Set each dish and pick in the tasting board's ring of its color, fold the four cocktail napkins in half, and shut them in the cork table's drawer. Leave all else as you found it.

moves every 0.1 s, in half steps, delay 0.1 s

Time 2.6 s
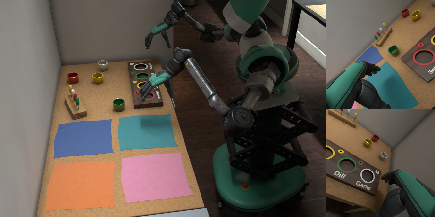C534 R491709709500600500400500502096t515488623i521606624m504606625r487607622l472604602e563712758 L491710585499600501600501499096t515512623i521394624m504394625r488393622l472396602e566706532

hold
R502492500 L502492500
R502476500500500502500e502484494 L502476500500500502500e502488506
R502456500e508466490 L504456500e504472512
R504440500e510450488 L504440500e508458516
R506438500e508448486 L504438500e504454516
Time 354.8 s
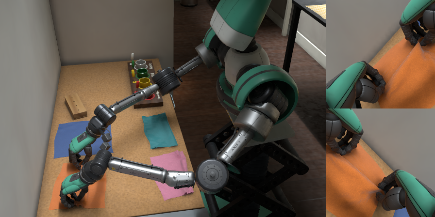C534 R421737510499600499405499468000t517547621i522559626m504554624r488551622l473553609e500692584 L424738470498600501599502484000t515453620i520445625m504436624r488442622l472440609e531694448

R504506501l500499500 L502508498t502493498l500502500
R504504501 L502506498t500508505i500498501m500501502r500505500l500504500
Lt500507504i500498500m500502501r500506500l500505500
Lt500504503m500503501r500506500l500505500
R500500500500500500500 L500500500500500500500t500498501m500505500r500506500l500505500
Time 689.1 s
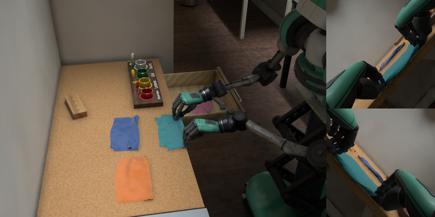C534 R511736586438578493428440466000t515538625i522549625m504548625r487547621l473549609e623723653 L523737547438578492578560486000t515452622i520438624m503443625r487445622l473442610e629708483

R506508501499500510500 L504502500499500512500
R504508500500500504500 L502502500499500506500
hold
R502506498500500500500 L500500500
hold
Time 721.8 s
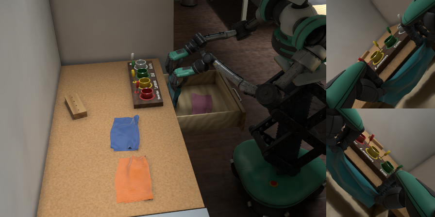C534 R507737687467594496412468465000t516537626i522552626m503552626r487547622l473549609e610706751 L513736646468594496594532487000t515462625i518449625m503451625r488453621l473451610e607709580

R500530504 L498528502
R498520502 L500520502
R500512500 L500512500
R500504500 L500504500
hold
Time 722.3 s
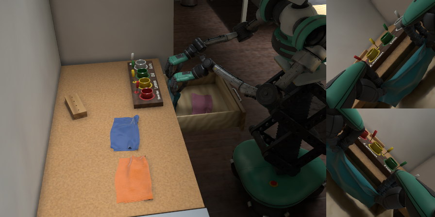C534 R507743688466594496412467465000t516537626i522552626m503552626r487547622l473549609e611708750 L512741647466594495594533487000t515462625i518449625m503451625r488453621l473451610e608710581

hold
hold
hold
L500500498
R500498498 L500500496
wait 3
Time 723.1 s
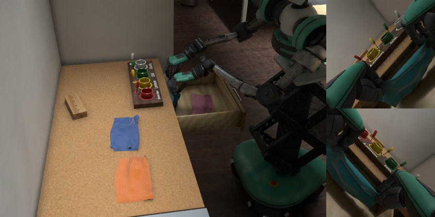C534 R507743687466594496412467465000t516538626i522552626m503552626r487547622l473549609e611708750 L512741646466594495594533487000t515462625i518449625m503451625r488453621l473451610e608710581

R502504500 L502502500
R506508501500500502500 L506508501
R510516501 L512516501500500502500
R516522502 L518522502
R518528502500500502500 L520526502500500502500
R520530502 L522528503
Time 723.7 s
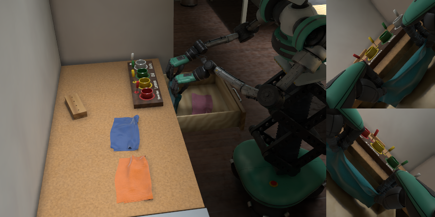C534 R508746687465594496413466465000t516538626i522552626m503552626r487547622l473549609e614709750 L514744646466594495593534487000t515462625i518449625m503451625r488453621l473451610e610711580

R522528503500500502500 L524528503500500502500
R524526503500500502500 L526528503500500504500
R526524503500500504500 L526526503
R526526503 L526526501500500502500
R526526503500500502500 L526524501500500502500
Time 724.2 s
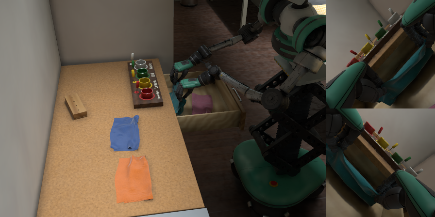C534 R515754688463593495414464465000t516538626i522552626m503552626r487547622l473549609e621712751 L521752647464593495593536487000t515462625i518449625m503451625r488453621l473451610e616716579

R526524503500500502500 L528526503500500504500
R528524503500500504500 L528524503500500504500
R528522503500500504500 L528524503500500504500
R528524503500500504500 L526524503500500504500e517508494
R528522503500500504500 L528524503500500504500e517508494
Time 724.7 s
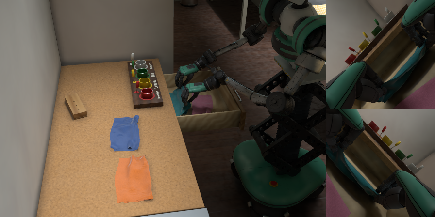C534 R521759689461592495414462465000t516538626i522552626m503552626r487547622l473549609e627714751 L527757648461592495592538487000t515462625i518449625m503451625r488453621l473451610e621718579

R528522503500500504500 L528522501500500504500e517508494
R528518503500500504500 L528522501500500504500
R524514503 L524516503
R522512503 L522512503
R514506502 L514506502
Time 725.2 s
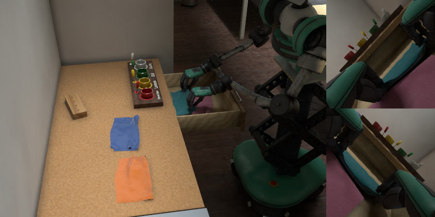C534 R527764690458591495416459465000t516538626i522552626m503552626r487547622l473549609e635716750 L533763649458591495590541487000t515462625i518449625m503451625r488453621l473451610e625720578

R508504501 L508506501
R504502500
hold
hold
hold
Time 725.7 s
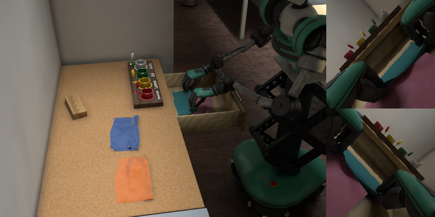C534 R529766690458591495416459465000t516538626i522552626m503552626r487547622l473549609e638716750 L535764649458591495590541487000t515462625i518449625m503451625r488453621l473451610e626721577

R502498500t501522491i498488495m501493496r500502500l499502500 L502498500500500498500t502481493i501513495m501502498r499498501l499498500
R504498500500500498500t500508496i498499499m500503499r499511501l498509501 L504498500t501494497i502500499m501493500r499492501l498490501
R504496500500500496500t499492498i499512500m500514500r500515501l499519501 L506496501500500496500t500508499i502487500m501486500r499482501l498482501
R504496498500500496500t499486499i499513499m500518499r500517500l500521500e490490513 L506498501500500496500t499514500i502481500m501484500r500480500l500482500
R504496500500500496500t499483500i499518499m501516499r501511499e490490513 L504496500500500496500t499515500i502481499m500487500
R506498501500500496500t499490500i500511499m501508499r501509499l501507499 L504496500500500496500t500509500i501489499m500491500r501492499l501494499
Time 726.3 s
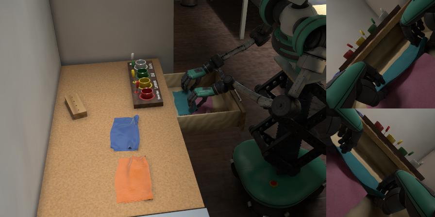C534 R530765690460592495415461465019t515530624i521563626m504566626r487563622l472568610e637715752 L536764649460592495591539487019t515471624i520437626m504437625r487435622l471434610e626721577

R506498501500500496500t500497500i500505500m500502500r500506500 L506496501500500496500t500503500l501495499
R506498501500500496500l500501500 L506498501500500496500
R504498500500500496500 L504498500500500496500
R504496500500500496500 L504498500500500496500
R506496501500500496500 L506496501500500496500
